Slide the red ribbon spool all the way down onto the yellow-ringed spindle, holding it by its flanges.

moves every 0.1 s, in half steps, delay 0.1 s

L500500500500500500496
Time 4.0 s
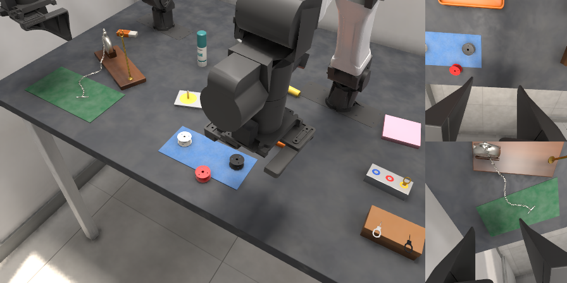C547 R408607439500600499577499436075 L522607344499600500577501436075

L485502504499504502500
L460504513493510506493
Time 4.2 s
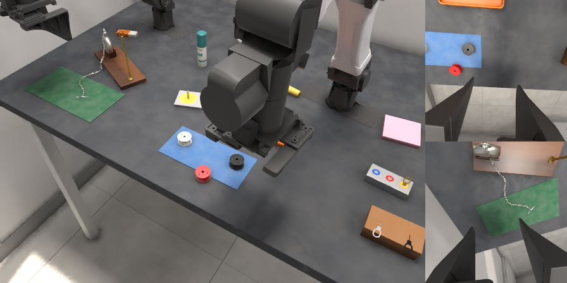C547 R408607439500600499577499436075 L522607344499600500577501436071

L430512523489518511500
L405520532486524516494
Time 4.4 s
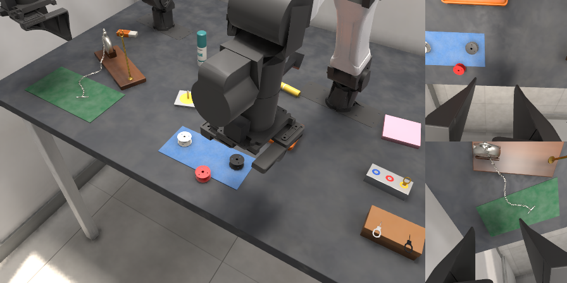C547 R408607439500600499577499436075 L516608346496600497573501432064

L395532534484526517500
L397548534484528519496
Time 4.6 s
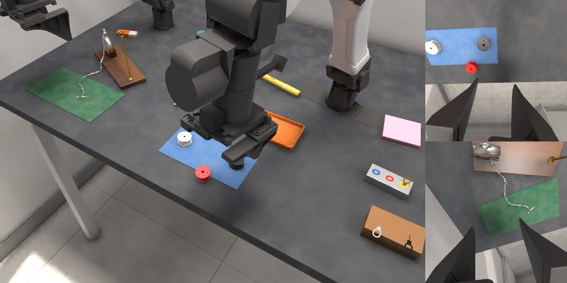C547 R408607439500600499577499436075 L506611349490599492567501426058

L413562530486526516500
L439570520487522514500
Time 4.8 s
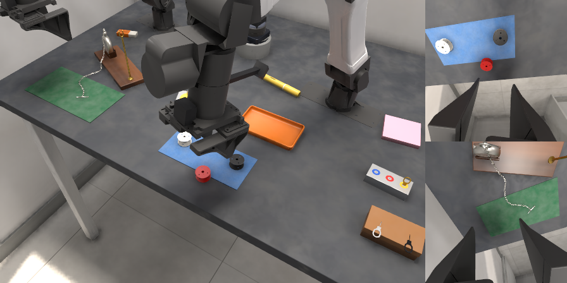C547 R408607439500600499577499436075 L498616352483598489560501420054

L464566512490514509500
L483556505
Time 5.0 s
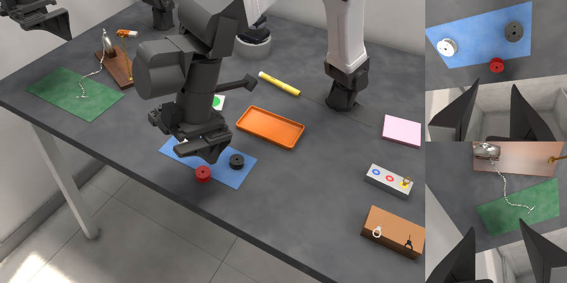C547 R408607439500600499577499436075 L494622354479597487556501417054

L492536500
L498518499500502500497
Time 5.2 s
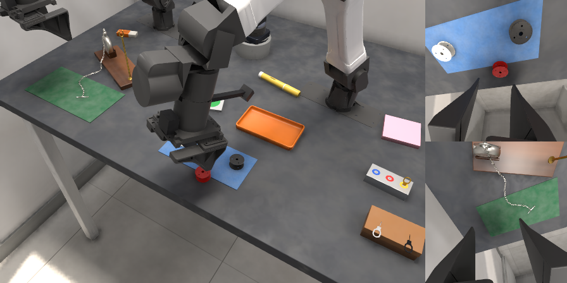C547 R408607439500600499577499436075 L493626354478597486555500417054

hold
L500504500
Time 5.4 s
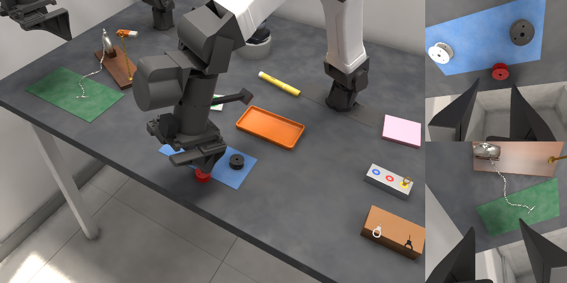C547 R408607439500600499577499436075 L493626354478597486555500417051

hold
hold
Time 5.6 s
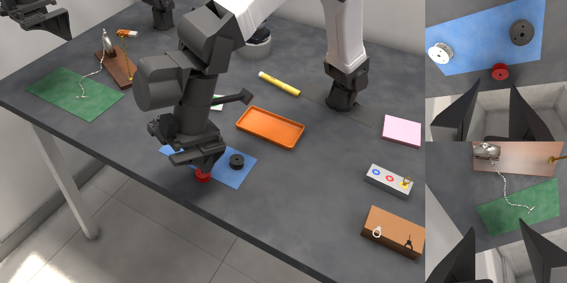C547 R408607439500600499577499436075 L493627354478597486555500417051

L499504498500502500497
L501514496505502497500
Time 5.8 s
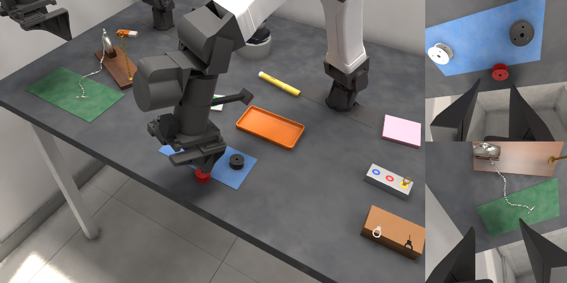C547 R408607439500600499577499436075 L493627354478597486555500416048

L500526494513500494495
L503536497517500493500
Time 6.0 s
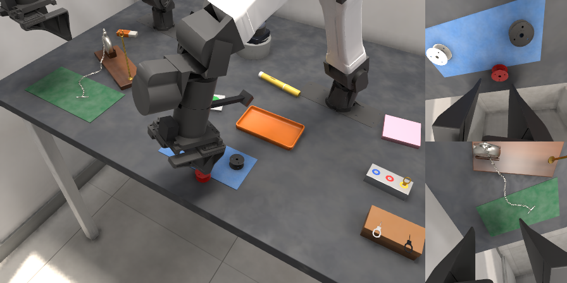C547 R408607439500600499577499436075 L493629353480597490555502416043

L504540501517500493500
L505532503513500494500
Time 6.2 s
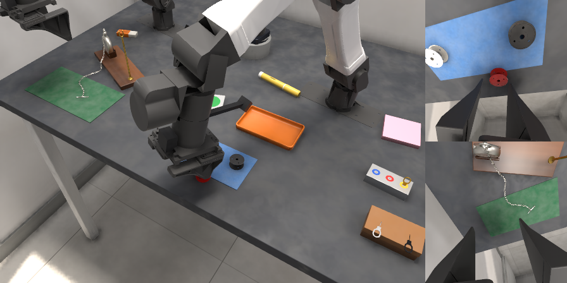C547 R408607439500600499577499436075 L493633353482598495555506417043

L502520501
L501510502
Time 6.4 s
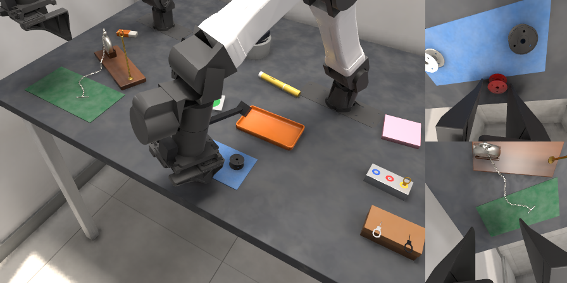C547 R408607439500600499577499436075 L493635353483599497556507417043

hold
L500504500500502500483
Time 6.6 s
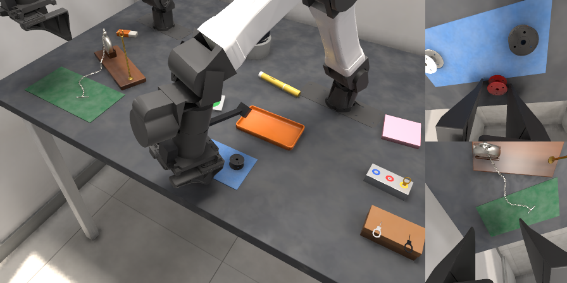C547 R408607439500600499577499436075 L493635353483599497556507417043

hold
hold
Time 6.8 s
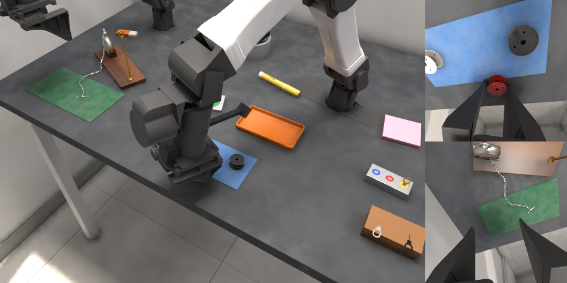C547 R408607439500600499577499436075 L493635353483599497555507417029

hold
hold
L500502500500500500495
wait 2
L500488506
L496470518500504500500
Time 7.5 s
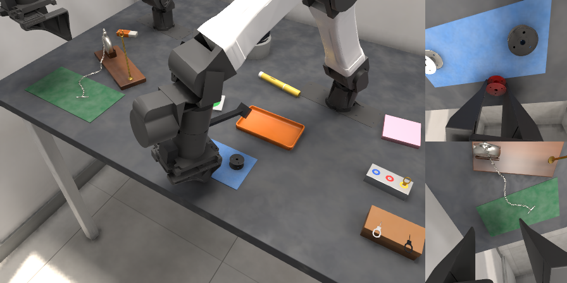C547 R408607439500600499577499436075 L493635353483599497555507417029

L492454541499512502500
L485448568495524505500
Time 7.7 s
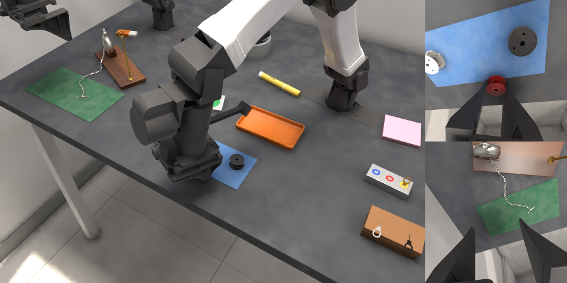C547 R408607439500600499577499436075 L493632355483599498554507416029

L483454592494532508500
L484464602494536508500
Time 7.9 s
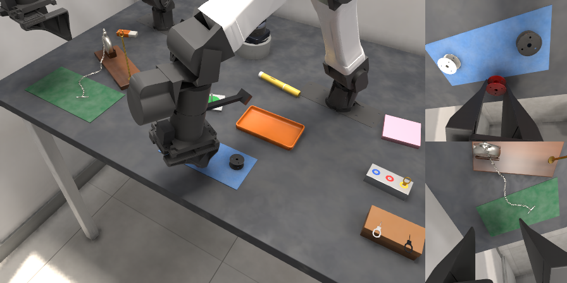C547 R408607439500600499577499436075 L491627362481598497547507412029

L485474606494536508500
L485480606494538508500
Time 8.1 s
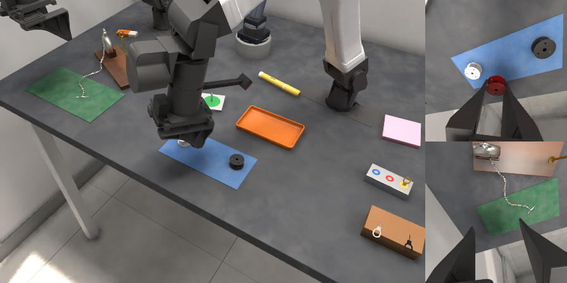C547 R408607439500600499577499436075 L490624372478598498536506407029

L484484604494538508500
L482490602492536508500
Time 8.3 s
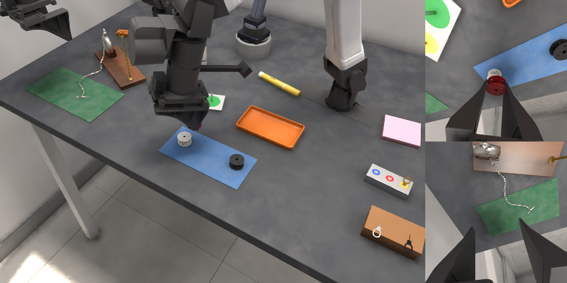C547 R408607439500600499577499436075 L488622382476597500524506403029

L480496603492536508500
L480502603492536508500
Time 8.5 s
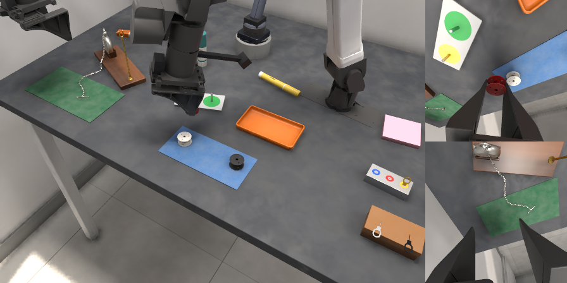C547 R408607439500600499577499436075 L486622392473596500513504401029

L483508592495528505500
L489512573497518505500
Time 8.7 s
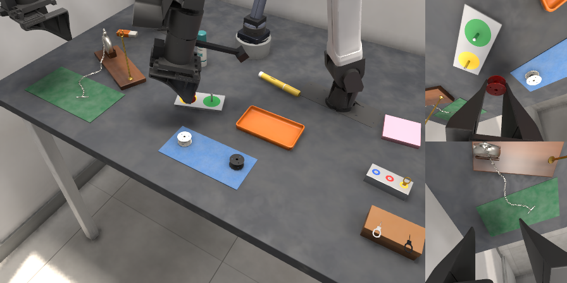C547 R408607439500600499577499436075 L485622402471596502501502400029

L493516552
L497520536
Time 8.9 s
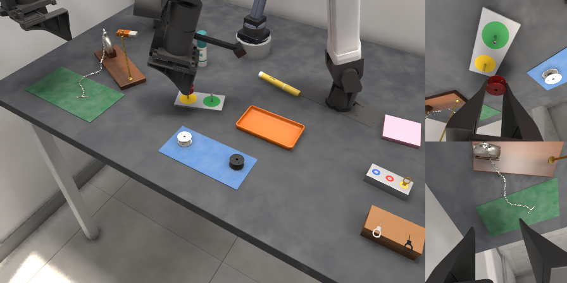C547 R408607439500600499577499436075 L484623408470595503496502400029

L496516518498500501500
hold
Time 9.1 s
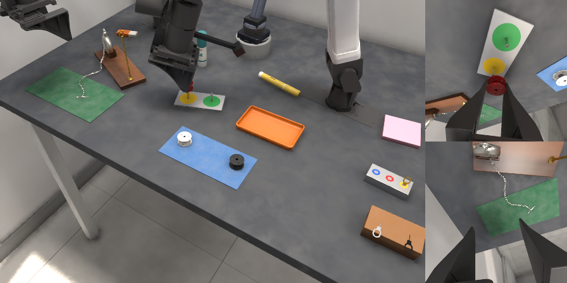C547 R408607439500600499577499436075 L483625411470595503496501400029

hold
L500502500
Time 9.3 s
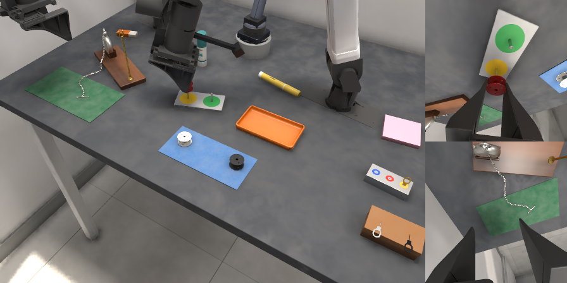C547 R408607439500600499577499436075 L483625412470595502495501400029

hold
L501506502503498497500
L501508502505498497500
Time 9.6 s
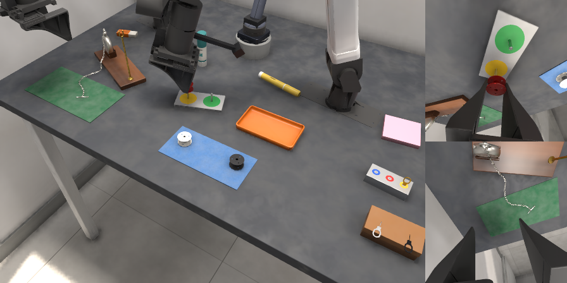C547 R408607439500600499577499436075 L483626412470595503495502400029

L501508504
hold
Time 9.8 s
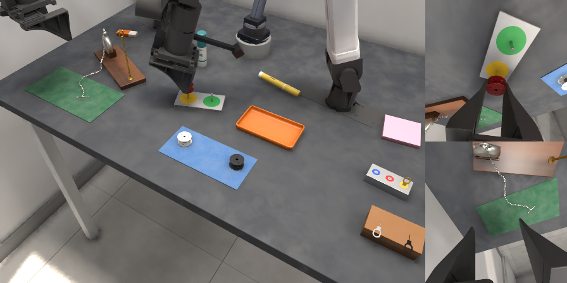C547 R408607439500600499577499436075 L484626412471596504496503400029

L501502502502500499500
hold
hold
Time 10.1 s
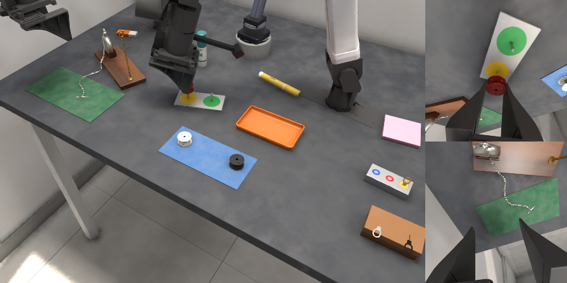C547 R408607439500600499577499436075 L484626412471596505495503400029

L500502500
L501504498
L501508498
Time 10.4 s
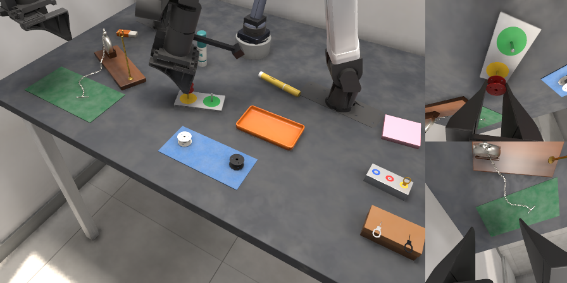C547 R408607439500600499577499436075 L484627412471596505496504400029

L500510500
L498508501
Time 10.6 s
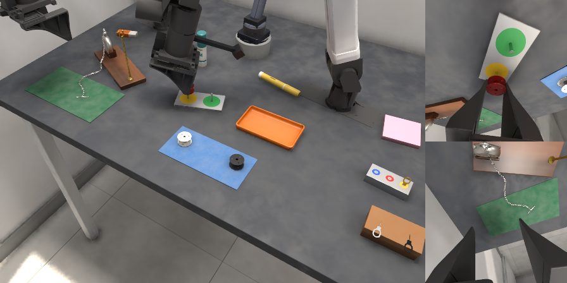C547 R408607439500600499577499436075 L484627412471596505496504400029

L498508501
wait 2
L499498502
L499492504
L499494504
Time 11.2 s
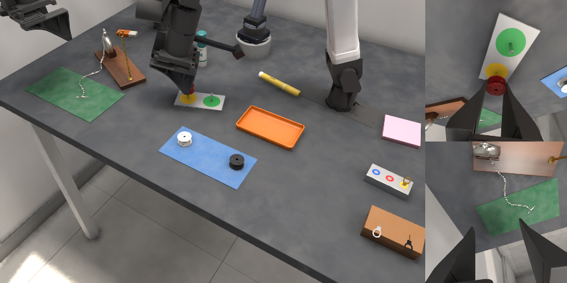C547 R408607439500600499577499436075 L484627412472596505496504400029

L499500502
L498508501
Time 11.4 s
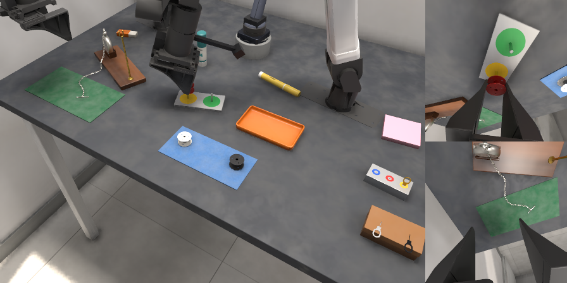C547 R408607439500600499577499436075 L484626412472596505495504400029

L498512501
hold
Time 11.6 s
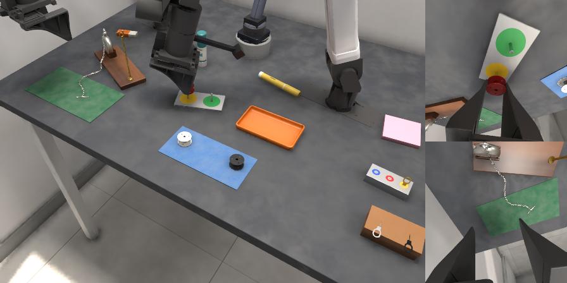C547 R408607439500600499577499436075 L484627412471596505496504400029

hold
L499500502
L499492502
hold
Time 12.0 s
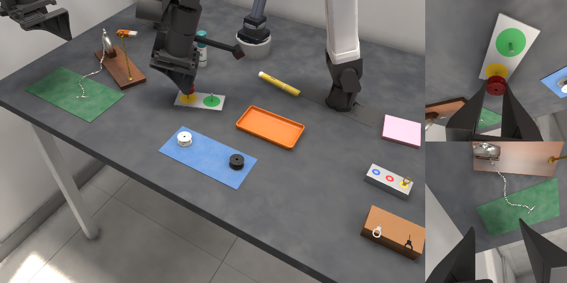C547 R408607439500600499577499436075 L484627412471596505495504400029

L499500502
L499508504
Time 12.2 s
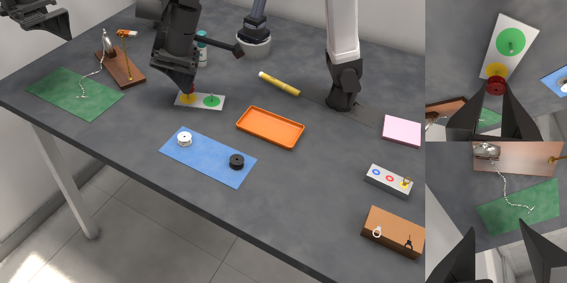C547 R408607439500600499577499436075 L484626412471596505495504400029

L499512502
L501510502
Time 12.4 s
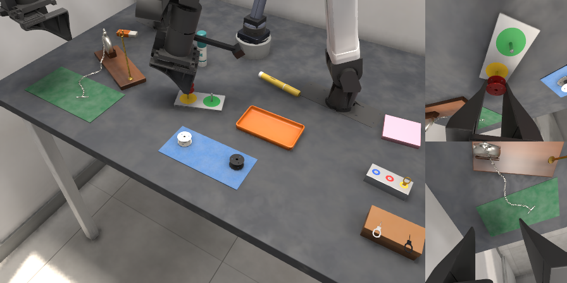C547 R408607439500600499577499436075 L484627413471596505495504400029

L501506502
hold
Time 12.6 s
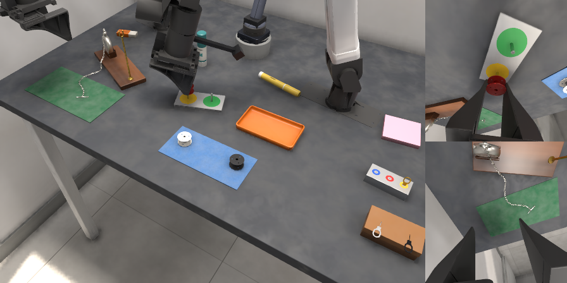C547 R408607439500600499577499436075 L484628413471596505495504400029

hold
L501510502
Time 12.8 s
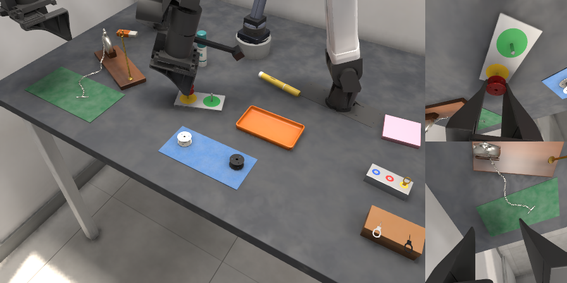C547 R408607439500600499577499436075 L484628413471596505495504400029

L502518501
L502524501
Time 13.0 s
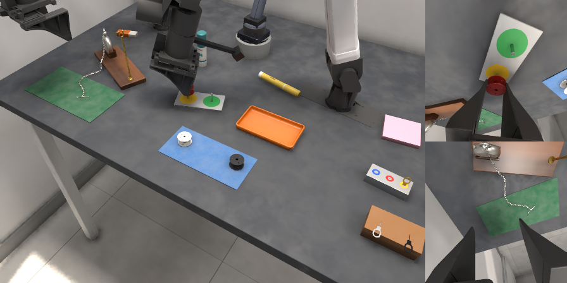C547 R408607439500600499577499436075 L484629413471596505495504400029

L502526501
L502524501
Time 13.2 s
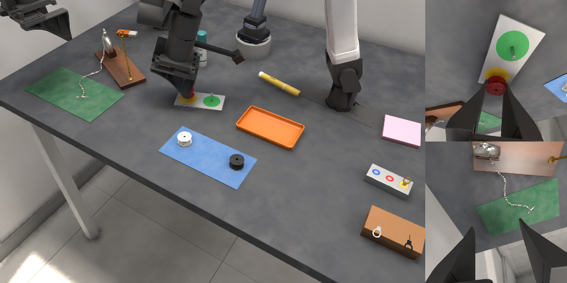C547 R408607439500600499577499436075 L484631413471596505495504400029

L500516500
L500510500
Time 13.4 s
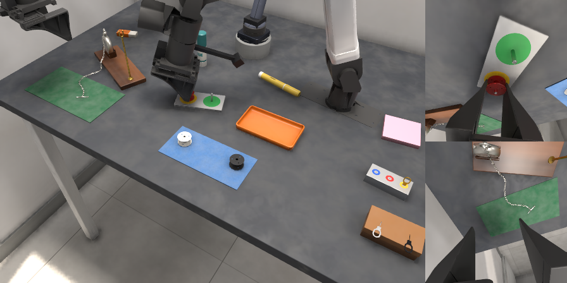C547 R408607439500600499577499436075 L484633413471596505495504400029

hold
hold
L501504502499500498513
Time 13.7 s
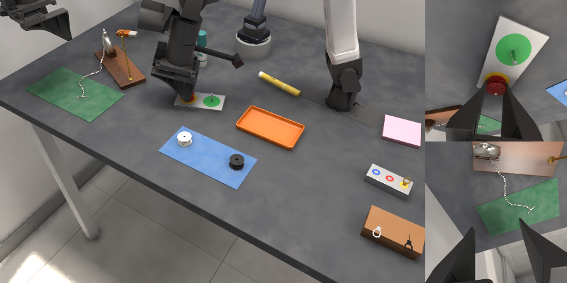C547 R408607439500600499577499436075 L484633413471596505495504400029

L501498502499500498515
L501484498
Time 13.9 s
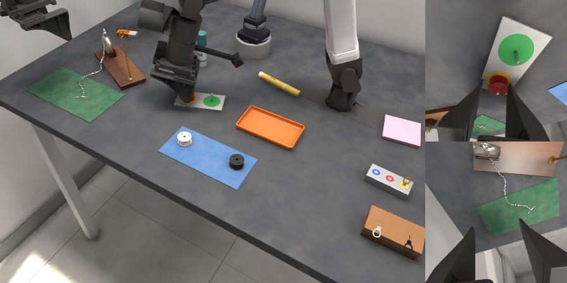C547 R408607439500600499577499436075 L484633413471596506495504400044

L501466496498500501505
L501444496
